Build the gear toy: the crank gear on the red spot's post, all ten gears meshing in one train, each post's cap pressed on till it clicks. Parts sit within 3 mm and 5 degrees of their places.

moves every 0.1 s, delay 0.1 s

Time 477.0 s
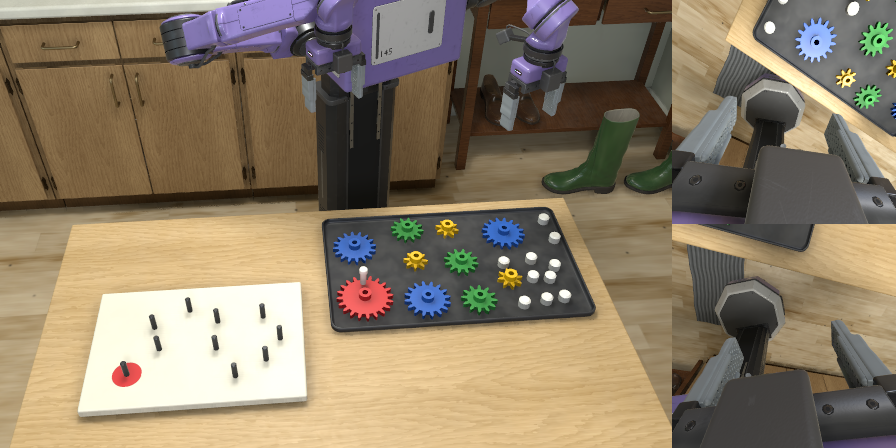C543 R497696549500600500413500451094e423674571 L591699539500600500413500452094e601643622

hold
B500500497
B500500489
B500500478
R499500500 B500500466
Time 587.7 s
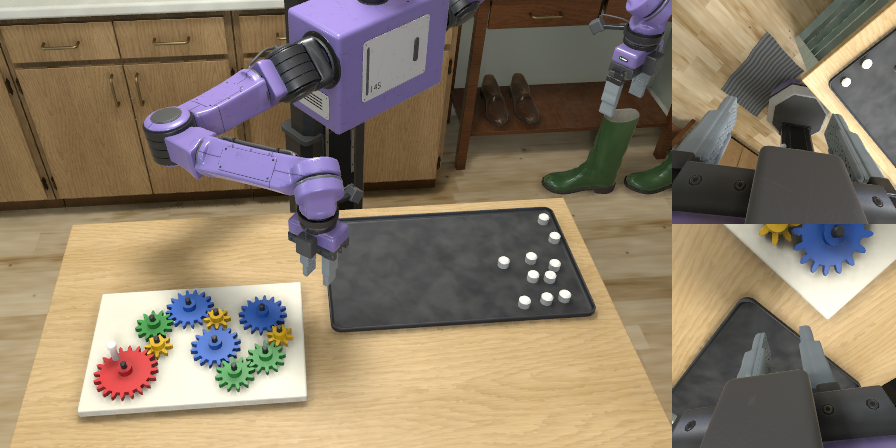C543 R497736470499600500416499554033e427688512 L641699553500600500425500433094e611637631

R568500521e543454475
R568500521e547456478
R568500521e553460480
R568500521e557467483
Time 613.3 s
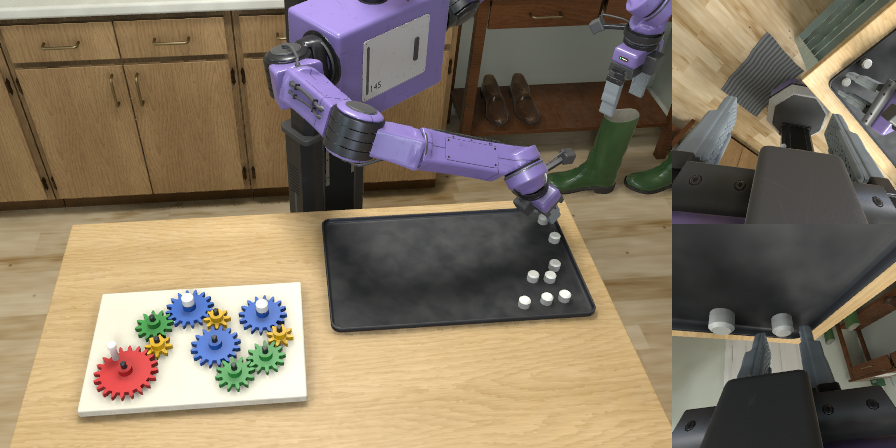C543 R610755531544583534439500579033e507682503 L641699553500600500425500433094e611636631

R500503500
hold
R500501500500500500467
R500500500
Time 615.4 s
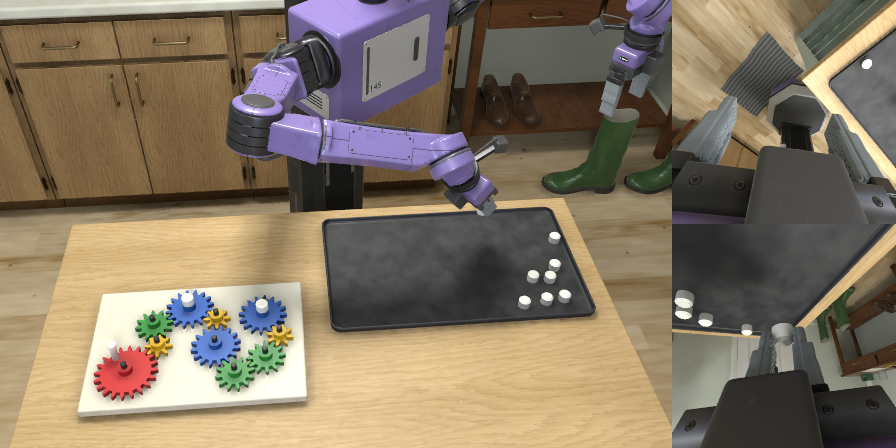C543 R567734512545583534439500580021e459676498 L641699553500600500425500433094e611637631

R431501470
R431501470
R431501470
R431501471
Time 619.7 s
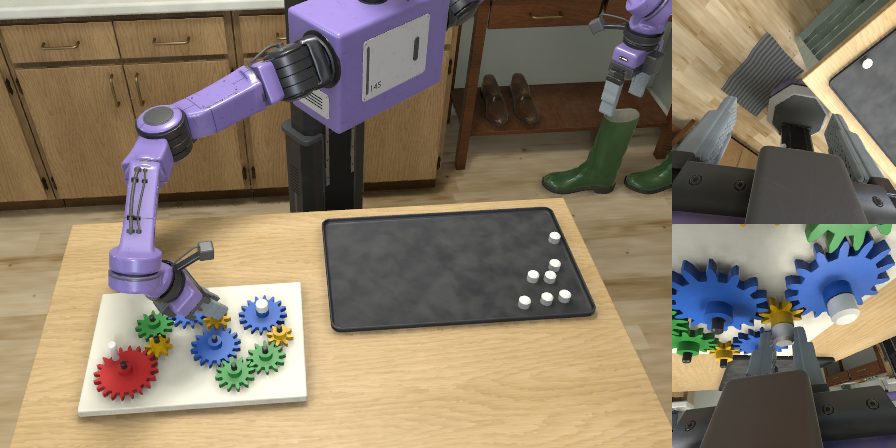C543 R446746458545583534439500579021e417698523 L641699553500600500425500433094e611637631

hold
hold
hold
R500499500500500500512
hold
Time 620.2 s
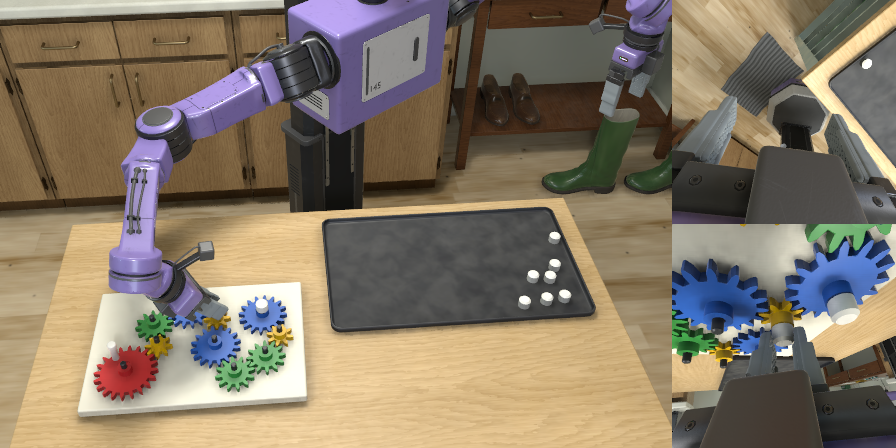C543 R446746458544583534439500579022e417698523 L641699553500600500425500433094e611637631

hold
hold
R500498500
R500492500
R503484500
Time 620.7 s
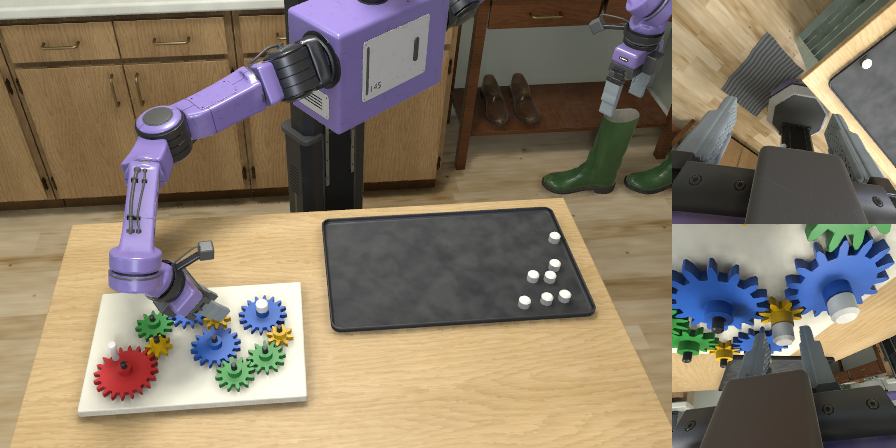C543 R446745457544583534439500579033e417698523 L641699553500600500425500433094e611637631

R516475503498500502500
R531471506497500504500
R549476510496500505500
R560484512496500505500
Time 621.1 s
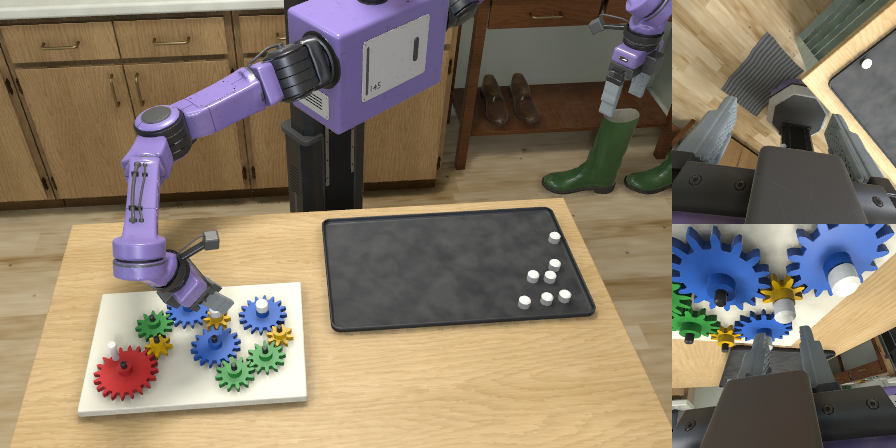C543 R452738458542585532439500579033e416698524 L640699553500600500425500433094e611637631

R568493513496500505500
R570498513496500505500
R570500514496500506500
R570501514496500505500
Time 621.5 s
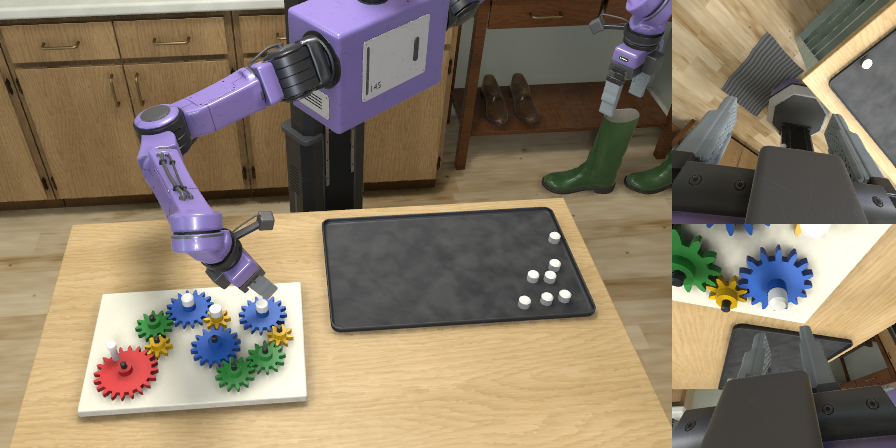C543 R473735463537589528439500579033e418697522 L641699553500600500425500433094e611637631

R571501514496500505500
R571501514496500505500
R571501514495500505500
R570501514495500505500
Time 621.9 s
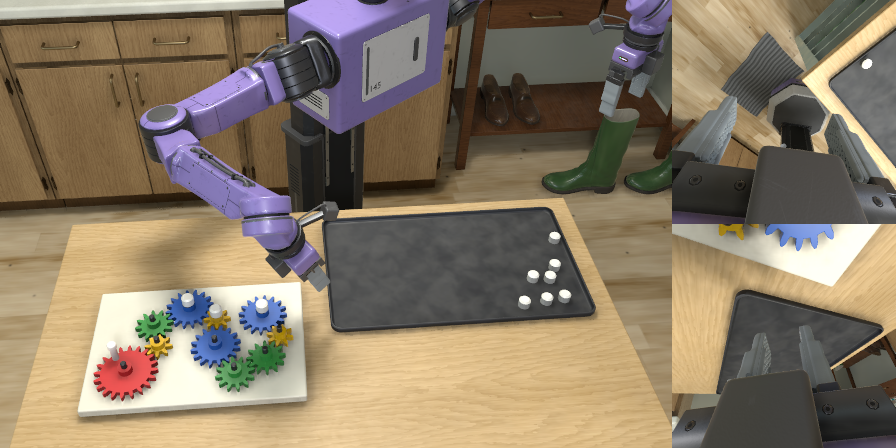C543 R496735468531592524439499579033e424692515 L641699553500600500425500433094e611637631

R570501514495500505500
R570501514495500505500
R571501513495500505500
R571501513495500505500
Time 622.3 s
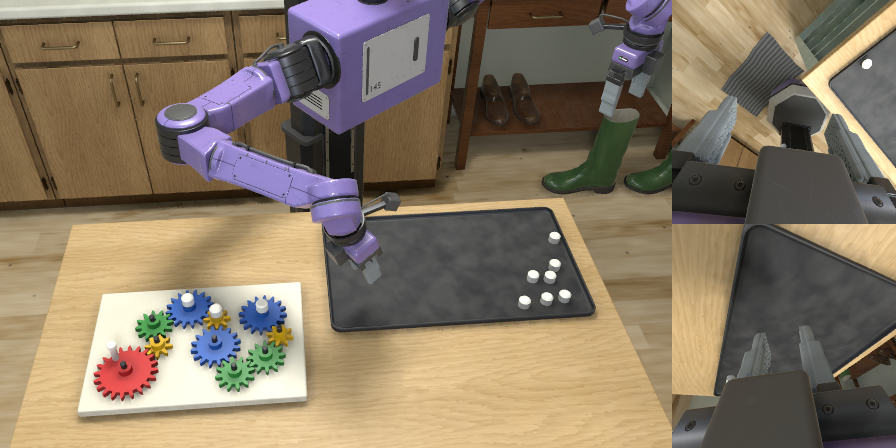C543 R519736472524595519439500579033e436684506 L641699553500600500425500433094e611637631

R571500513496500505500
R571500513496500506500
R570501514495501506500
R571501514495501505500e570481489
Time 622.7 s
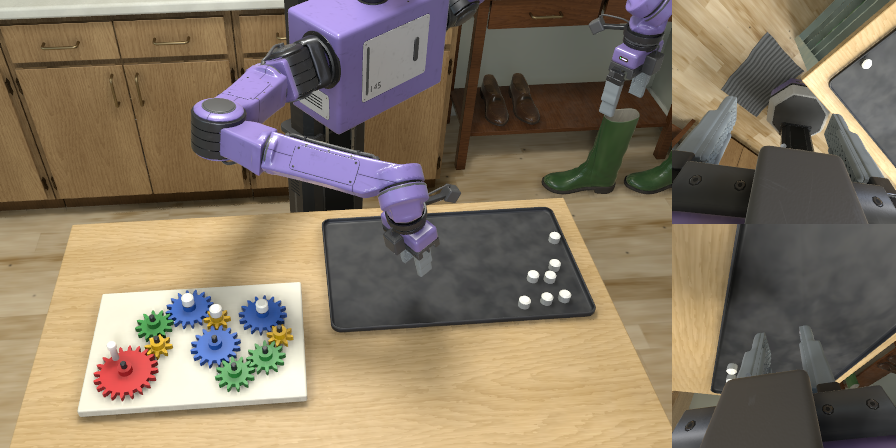C543 R542736477518597515439499579033e457675498 L641699553500600500425500433094e611637631

R571501514495501505500e571486494
R571500513495500505500e574490499
R571501513495500505500e577492505
R571502513495500505500e578496512
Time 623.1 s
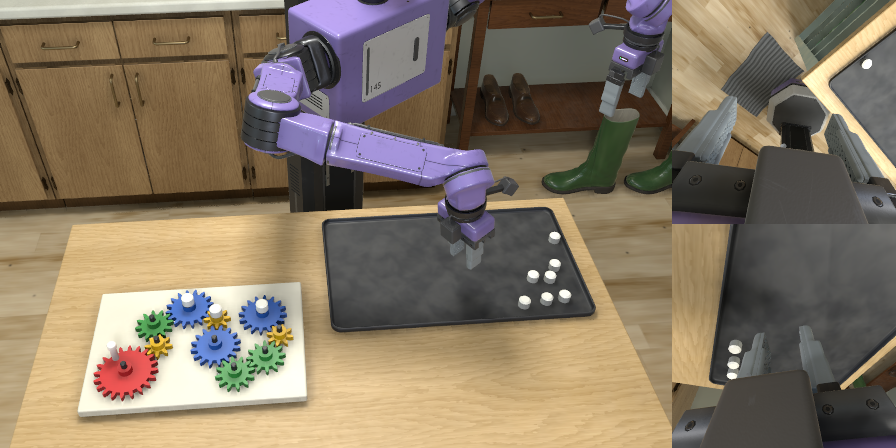C543 R565736482511599510439499579033e481671498 L641699553500600500425500433094e611636631

R570507513495500505500e578502518
R566515513495500505500e576511522
R553527510495500505500e564518522
R537537507495500505500e550522519
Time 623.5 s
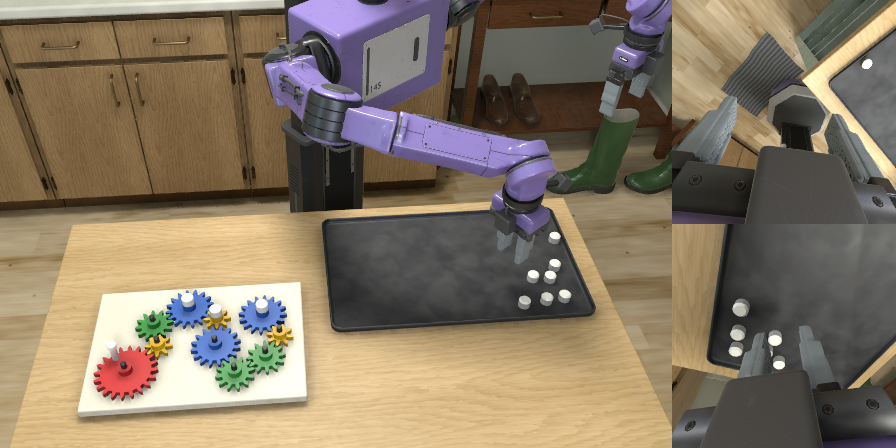C543 R587739486504600505439499579033e506673504 L641699553500600500425500433094e611637631

R520537502496500504500e531520513
R509530500497500502500e517517506
R502518499e506508502
R500509499e501504500
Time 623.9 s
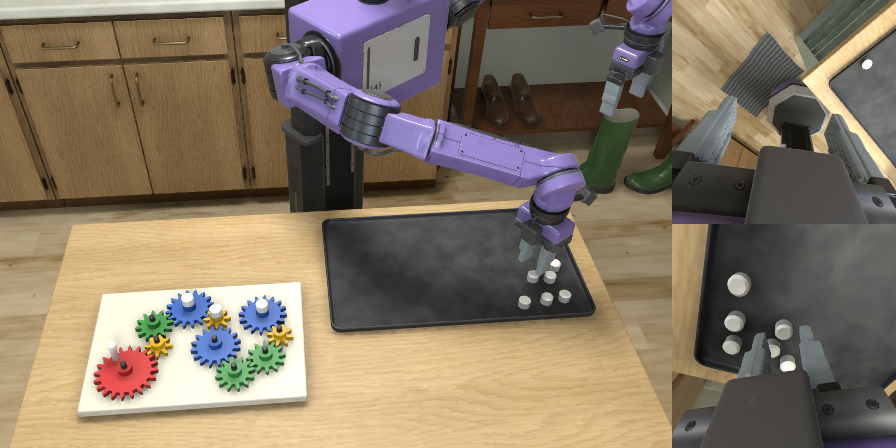C543 R594750488500600501439499579033e514679507 L641699553500600500425500433094e611637631

hold
hold
R500500500
hold
R500502500
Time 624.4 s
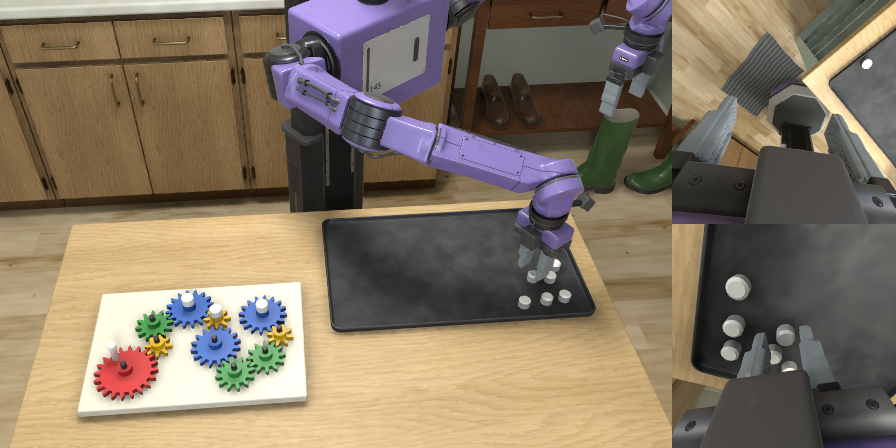C543 R594751488500600500439500579033e514679507 L641699553500600500425500433094e611637631

R499505500
R499510500
R499514500
R499515500
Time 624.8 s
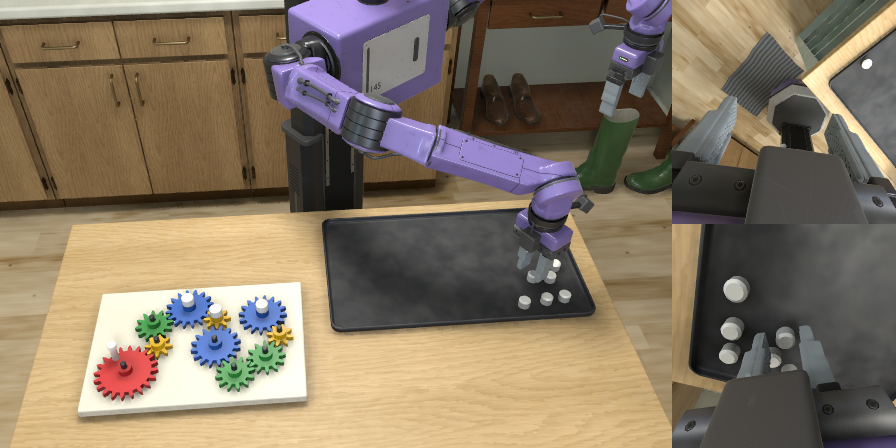C543 R594754487500600500439500579033e514680507 L641699553500600500425500433094e611637631

R500514500
R500510501
R500506500
hold
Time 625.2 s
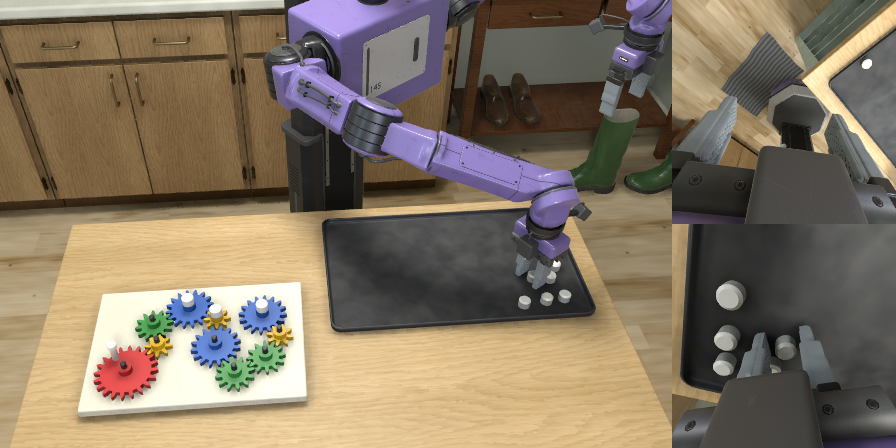C543 R594758488500600500439500579033e515682507 L641699553500600500425500433094e611637631

hold
R500500500500500500467
hold
hold
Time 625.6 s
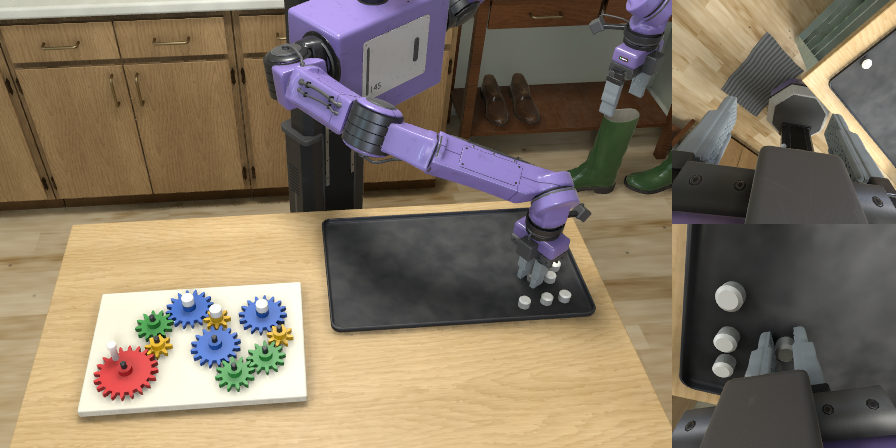C543 R594758487500600500439500579021e515682507 L641699553500600500425500433094e611637631

hold
R500495500
R500488500
R498474500e495489498
R494458499e489480497
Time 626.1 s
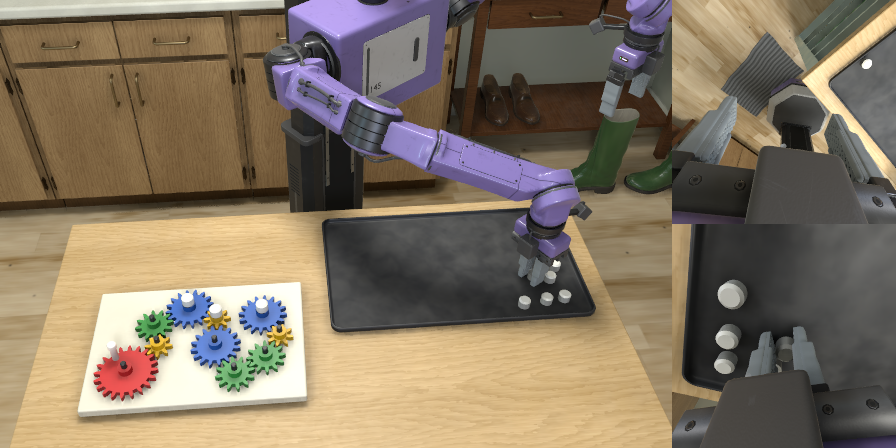C543 R594755487500600500439500579021e514680507 L641699553500600500425500433094e611637631

R483449495e478473493
R468449489e464471488
R452461484e451474484
R440476481e441481482
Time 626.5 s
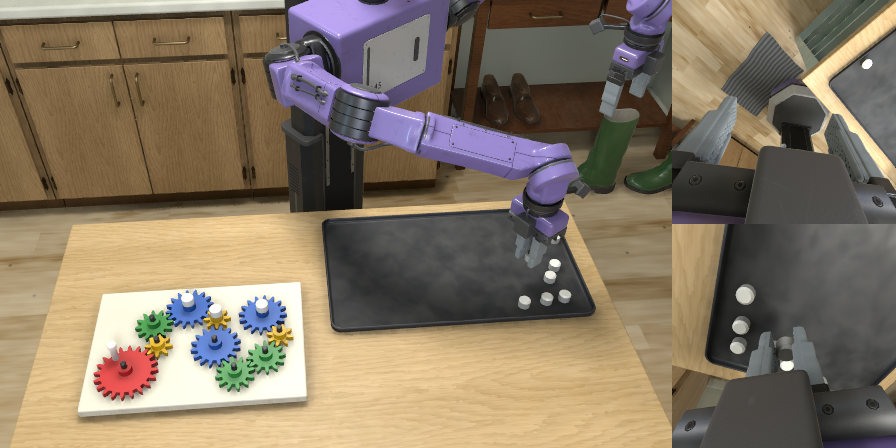C543 R586739485501600500439501579021e504672504 L641699553500600500425500433094e611637631

R433488478e437488483
R430496478e435495486
R430499478e436499490
R430500478e437503494
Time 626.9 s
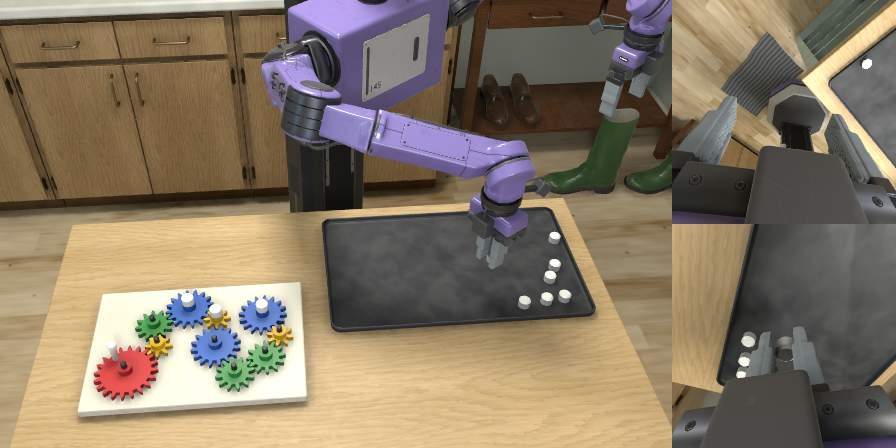C543 R564736477501600500439501579021e483669499 L641699553500600500425500433094e611637631

R430500478500500501500e438506498
R430501477e439508502
R430501477e441512505
R430501477e443514508
